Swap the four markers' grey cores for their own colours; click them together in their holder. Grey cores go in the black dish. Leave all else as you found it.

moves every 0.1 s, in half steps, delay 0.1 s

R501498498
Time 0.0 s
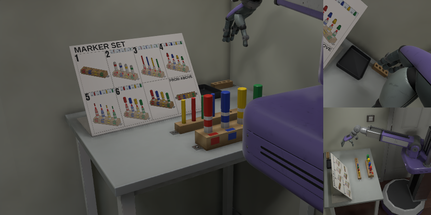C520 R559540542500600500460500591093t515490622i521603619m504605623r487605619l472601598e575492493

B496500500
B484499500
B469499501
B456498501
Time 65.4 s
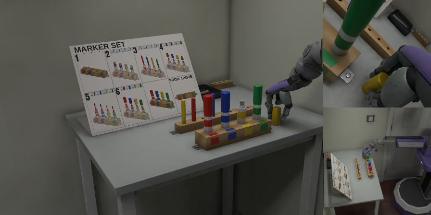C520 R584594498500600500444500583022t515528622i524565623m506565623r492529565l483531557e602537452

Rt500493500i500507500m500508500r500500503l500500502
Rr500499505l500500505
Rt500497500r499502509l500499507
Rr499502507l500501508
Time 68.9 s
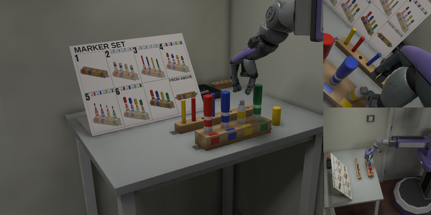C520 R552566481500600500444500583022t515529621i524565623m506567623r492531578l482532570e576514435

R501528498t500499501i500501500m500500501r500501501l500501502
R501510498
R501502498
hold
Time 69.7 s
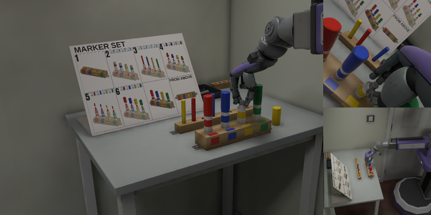C520 R552574480500600500444500583014t515533622i524563623m506562623r492532579l482533571e576520435

Rt500504500i500496499m500494500
Rt500504500i500495499m500494500
Rt500499499i500497499m500499499
Rt500499499i500501500
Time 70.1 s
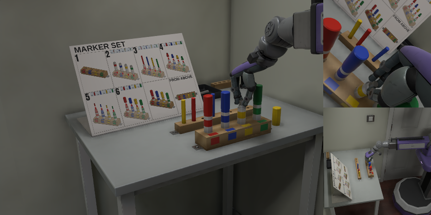C520 R552574480500600500444500583007t515535623i524558622m506557624r492532579l482533571e576520435

Rt500504499i500501501m500496499
Rt500508498i499499500m500494499r500499497l501499498
Rm500494498r500499496l501499496
Rr500499496
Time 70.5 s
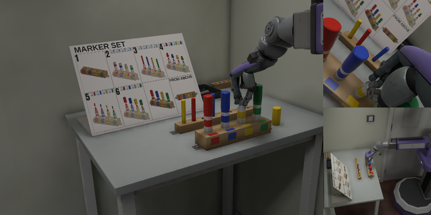C520 R552574480500600500444500583006t516536622i523558622m506556624r492531577l482532569e576520435

Rr500499496l501499496
Rr500499496
Rr500499496l501500498
R503496499
R503486499r500500497l501500499
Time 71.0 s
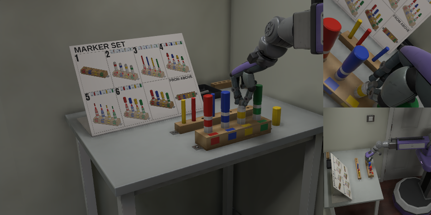C520 R552574480500600500444500583005t516536622i523558622m507555623r492530572l483531564e576520435

R501472498
R500452500r500500497
R500438500
R503428499
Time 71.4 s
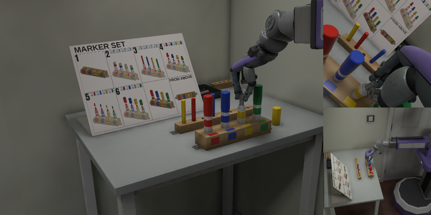C520 R552568480500600500444500583005t516536622i523558622m507555623r492530571l483531563e576515435

R501424498
R500426500
R500436500
R499444506
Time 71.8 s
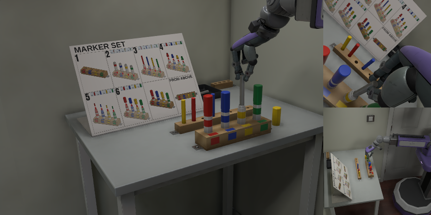C520 R552553480500600500444500583005t516536622i523558622m507555623r492530570l483531563e576503435

R494452520
R484470552500506500500
R478488584500512500500
R493500603502518501500
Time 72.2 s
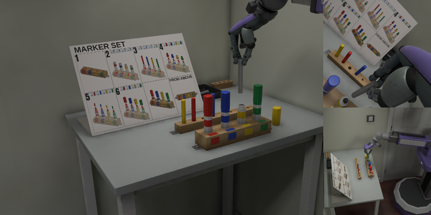C520 R550544485500600500445500584005t516536622i523558622m507555623r492530570l483531563e574495440

R517504609502520501500
R535506609502522501500
R540506607502524501500
R541506606501524498500
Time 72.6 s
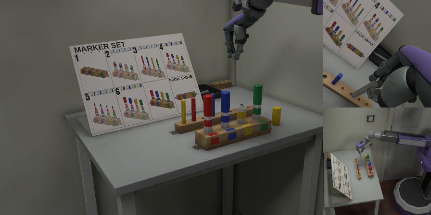C520 R552545507500600499457500590005t516536622i523558622m507555623r492530570l483531563e572496459

R540506600501522498500
R533504583502518501500
R526502561502514501500
R514500533
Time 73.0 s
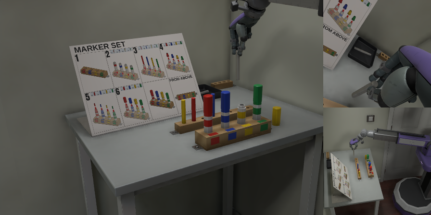C520 R559546527500600499471501596005t516536622i523558622m507555623r492530570l483531563e575497477

hold
hold
hold
hold
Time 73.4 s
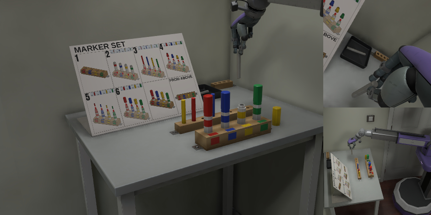C520 R561546532500600500474500597005t516536622i523558622m507555623r492530570l483531563e576497481

B501500500
B508500500
R503498499 B520501500
B533502500
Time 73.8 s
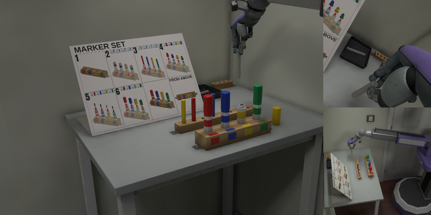C520 R560546532500600500474500597005t516536622i523558622m507555623r492530570l483531563e575497482

B543503501
Rt498506498i500499500m499495498l501500500 B549503501
B549503500
B546503500
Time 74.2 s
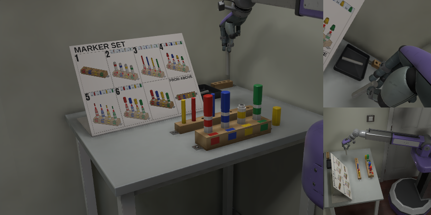C520 R552546548500600500474500597005t515536622i523558622m506555623r492530570l483531563e567497497

B537503500
B525502500
B512501500
hold
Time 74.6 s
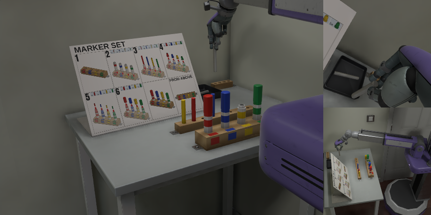C520 R544547562500600500474500597005t514536622i523558622m506555623r492530570l483531562e560497511

hold
hold
hold
hold
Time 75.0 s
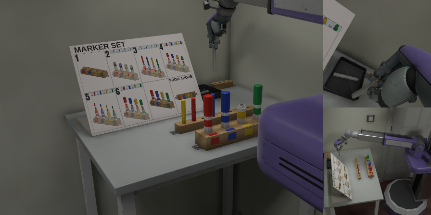C520 R544546562500600500474500597005t514536622i523558622m506555623r492530570l483531562e559497512

hold
hold
R484514505502492501500t500507498
R465532511502482501500r499500498
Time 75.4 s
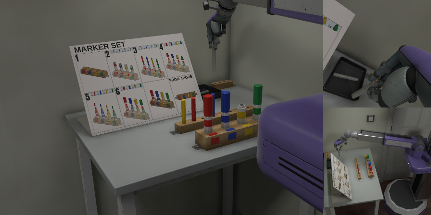C520 R544546563500600500474500596005t514536622i523558622m506555623r492530570l483531562e559497512

R446550517502472501500
R440558520504468502500l501500500
R442570519505468503500
R450576517504470502500
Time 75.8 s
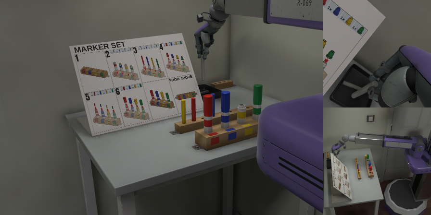C520 R533558567499600501455498589005t515537622i523558622m506555624r492530569l483531562e554505517

R468574510502480501500
R484566505
R496548500
R500532500
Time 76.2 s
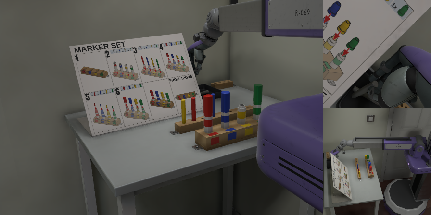C520 R527573569499600502445497583005t515537622i523558622m506555624r492530569l483530562e551519522

R512518507
R527512514
R542512522
R550518529
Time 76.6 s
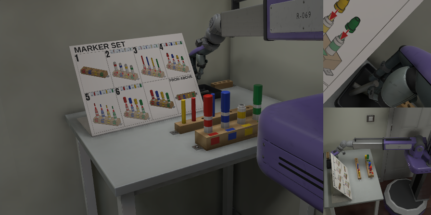C520 R530576571498600503445497584004t514537622i523559622m506554623r492530569l483530562e553524523

R552528530t501505498i500497499r500500498
R550538529
R543546525
R536548521t501504499m500498499
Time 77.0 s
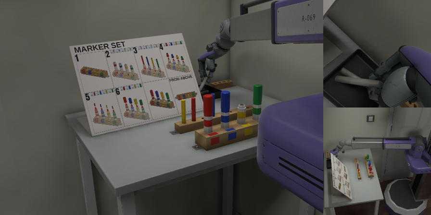C520 R540583577498600502445497584004t514537622i524560622m506553623r492530569l483530562e561529530

R528550515r500500499l500501501
R519544510i500499500r499500500l500501502
R509526505t500498500i500502500m501503500r499500502
Rt500493501i500506501m501510501r500500505l500501504
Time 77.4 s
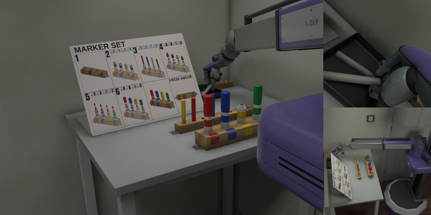C520 R545593581498600502445497584000t515540621i524557622m506552622r492530570l482531562e566538533

R501498498t500490501i500508501m500513501r500502507l500501507
Rt500491501i500507501m500510501r500502506
Rr500501503l500500504
Rt500498500m500502500r500500501l500501502
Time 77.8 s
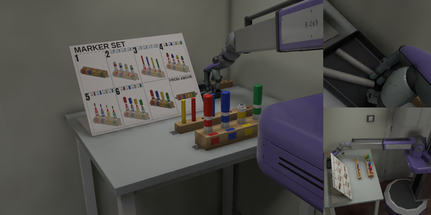C520 R545594581498600503445497584019t515531622i524565623m506564623r492531577l482532569e566539534

Rl500501502
hold
hold
hold
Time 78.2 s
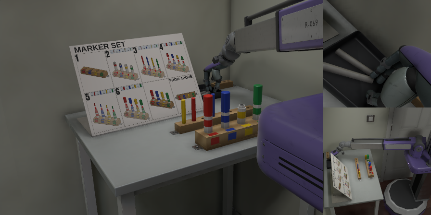C520 R545594581498600503445497584021t515530622i524566623m506566623r492531578l482533570e566539534

hold
hold
hold
hold
R501474498
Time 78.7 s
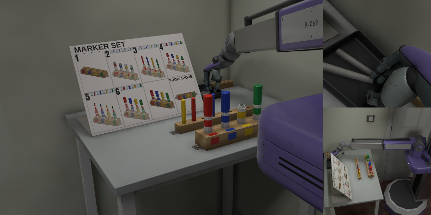C520 R545594581498600503445497584021t515530622i524566623m506566623r492531578l482533570e566539534

R501448498
R506424497
R513414493
R520408492
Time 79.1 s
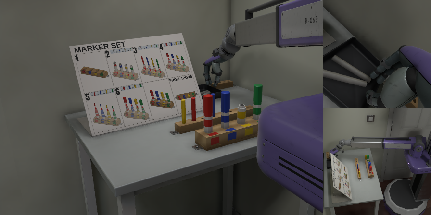C520 R545585581498600503445497584021t515530622i524566623m506566623r492531578l482533570e567531533

R525412491
R528430490
R525450491
R514472494
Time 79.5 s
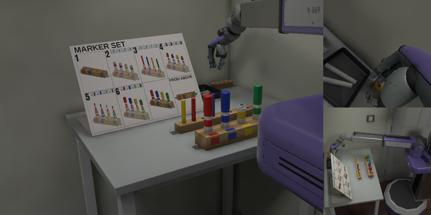C520 R550568579498600503445497584021t515530622i524566623m506566623r492531578l482533570e571517531

hold
hold
hold
B496500500
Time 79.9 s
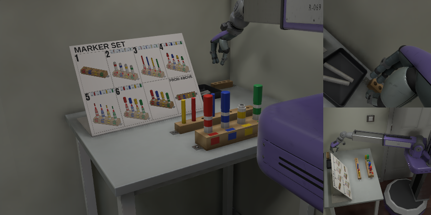C520 R551565578498600503445497584021t515530622i524566623m506566623r492531578l482533570e572514531

B485500500
B469499500
B455499500
B447498500
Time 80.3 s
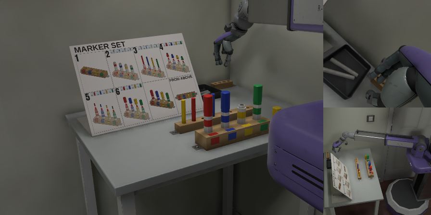C520 R555565571498600502445497584021t515530622i524566623m506566623r492531578l482533570e575513525

B447498500
B451499500
B462500500
B477500500
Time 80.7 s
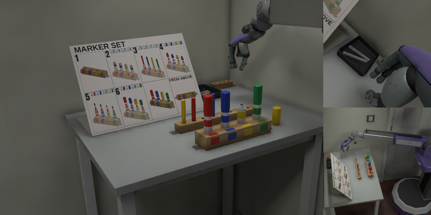C520 R565564550498600503445497584021t515530622i524566623m506566623r492531578l482533570e585514505

R498502504
hold
hold
hold
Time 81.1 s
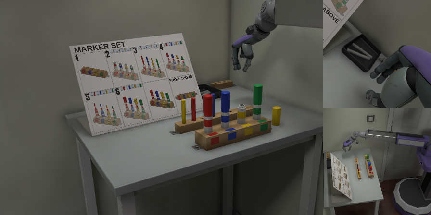C520 R566565548498600503445497584021t515530622i524566623m506566623r492531578l482533570e587514500

hold
R495496470t500497500i500502500m500503500
R487496443
R473496418m500502500
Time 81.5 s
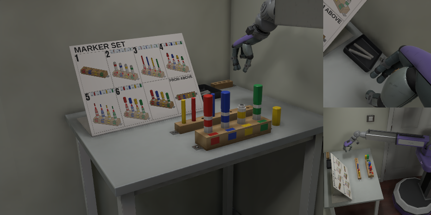C520 R565565544498600503445497584024t515528622i524567623m506567623r492531578l482533570e587514498

R460498409498500499500
R445498407
R432496414498498499500
R420496424
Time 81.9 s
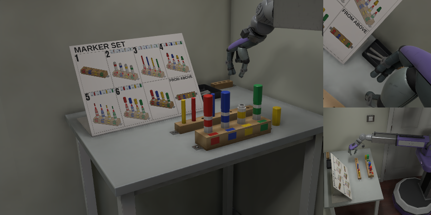C520 R556564526499600502445498584026t515527622i524568623m506568623r492531578l482533570e580513481

R414498432
R411498437
R410498439497500501500
R408498438
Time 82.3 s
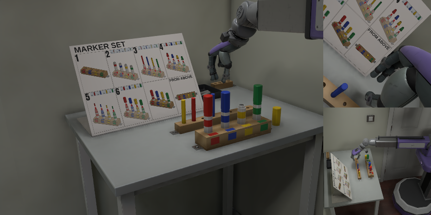C520 R538564513499600502445498583026t515527622i524568623m506568623r492531578l482533570e565513468

R410498439498498499500
R413498438
R415498442
R430498452
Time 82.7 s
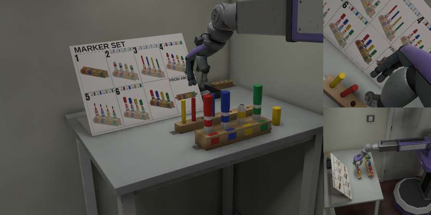C520 R519564500500600501444499583026t515527622i524568623m506568623r492531578l482533570e549513457

R449498464
R473498479
hold
hold
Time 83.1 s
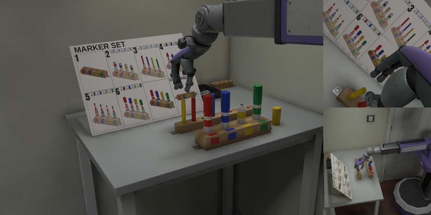C520 R510564494500600501444499583026t515527622i524568623m506568623r492531578l482533570e540513450

hold
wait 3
R504498500
hold
hold
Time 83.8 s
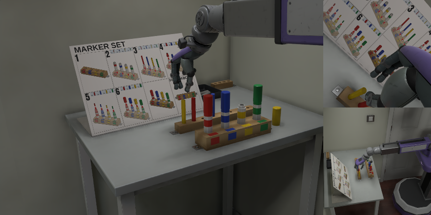C520 R510564494500600501444499583026t515527622i524568623m506568623r492531578l482533570e540513450

hold
R501520498t500502500i500498500m500498500
R501542498t501504499i500499500m500498499r500500499l501500499
R501554498t500501500i500501500m500499500r499500500l501500500
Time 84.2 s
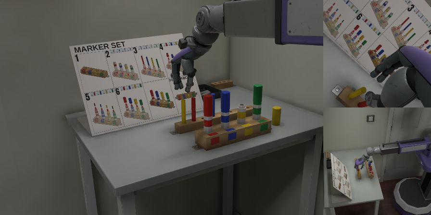C520 R510566494500600501444499583025t515527622i524567623m506568623r492531578l482533570e540514450

R503552499t500501500i500501500m500499500
R503538499t500502500i500499500m500498500r500499497l500499499
R503522499r500499496l501499497
R501508498t500499500m500501500r501500500l500500501
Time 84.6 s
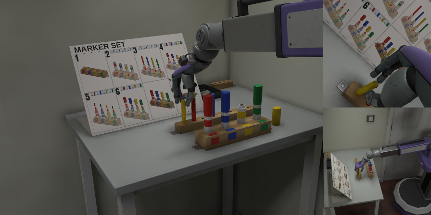C520 R511576494500600501444499583022t515529622i524567623m506566623r491531578l482532570e540523450

Rm500501500r500501502
hold
Rt500501500m500499500
Rt500504500i500497500m500496500
Rm500496500
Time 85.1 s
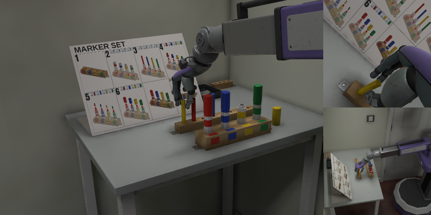C520 R510578494500600501444499583022t515529622i524566623m506566623r491532578l482532570e540524450

Rt500504500i500496500m500496500
Rt500503500i500496499m500496500
Rt500503500i500496499m500496500
Rt500503500m500496500
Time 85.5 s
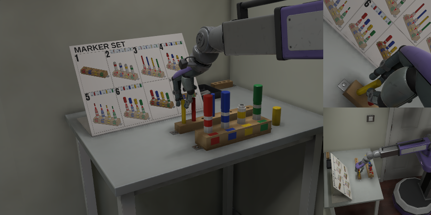C520 R510578494500600501444499583012t515534622i524562623m506561623r491532579l482532570e540524450

Rt500503500i500500501m500496500
Rt500503500m500495500
Rt500498500m500501500
Ri500497499
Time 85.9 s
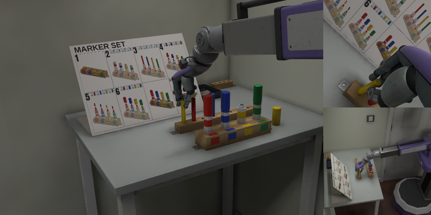C520 R510578494500600501444499583007t515536622i524560622m506557623r491532579l482532570e540524450

Ri500496499
Ri500498500
Ri500501500
hold
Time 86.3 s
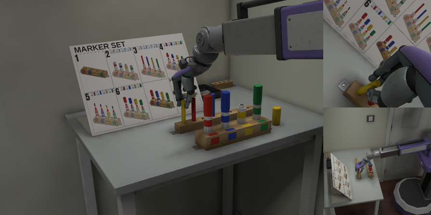C520 R510578494500600501444499583009t515533622i524557622m506559623r491532579l482532570e540524450

Ri500497499
Ri500495499
hold
Rt500501500i500502501m500499500
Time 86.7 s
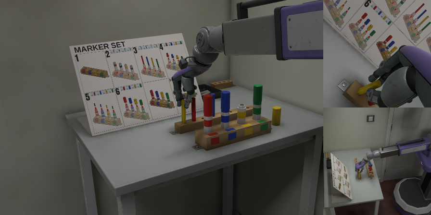C520 R510578494500600501444499583009t515533622i524556621m506559623r491532579l482532570e540524450

Rt500505499i499501500m500498499r500499498l501500499
Ri499500500r500499496l501500497
Rm500498499
Ri500498499r500499496l501500497
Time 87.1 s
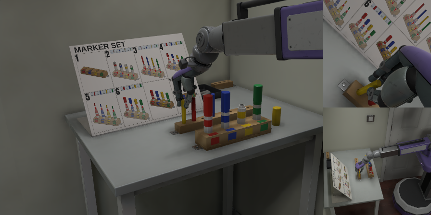C520 R510578494500600501444499583007t515535622i524557622m506558623r491531577l482532569e540524450

Rr500499496
hold
Rl501500499
R503490499
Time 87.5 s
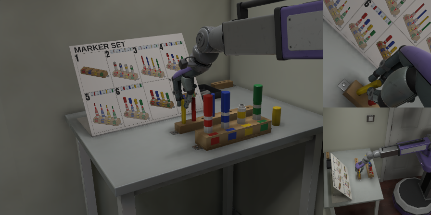C520 R510578494500600501444499583007t515535622i524557621m506558623r492530573l482532565e540524450

R503474499
R502452501
R500428500
R503412499
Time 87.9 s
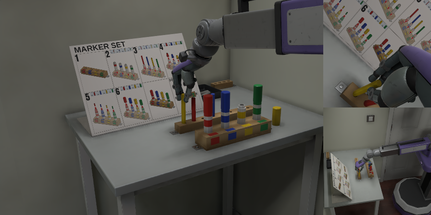C520 R510571494500600501444499583007t515535622i524557621m506558623r492530573l482532565e540520450

R508400498
R529408497
R558428492
R587456490
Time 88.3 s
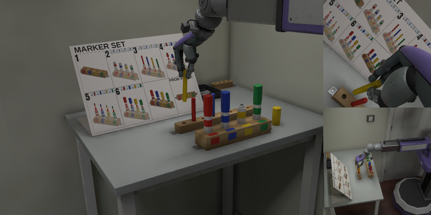C520 R514553494500600501444499583007t515535622i524557621m506558623r492530573l482532565e542504450

R601482488
R607494486498500499500
R608498485
R601500476
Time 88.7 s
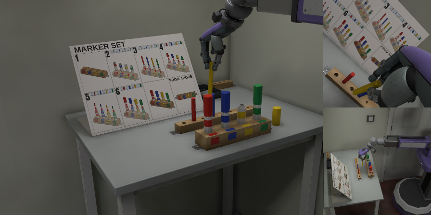C520 R534549491500600500444500583007t515535622i524557621m506558623r492530573l482532565e559500446

R586504462
R566504453
R542504454
R521502468
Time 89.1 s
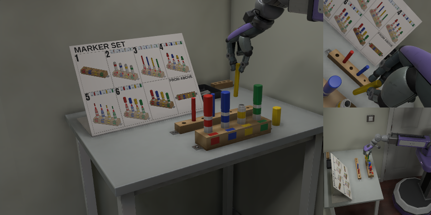C520 R550550483500600500444500583007t515535622i524557621m506558623r492530573l482532565e574500439

R508500484
hold
hold
hold
hold
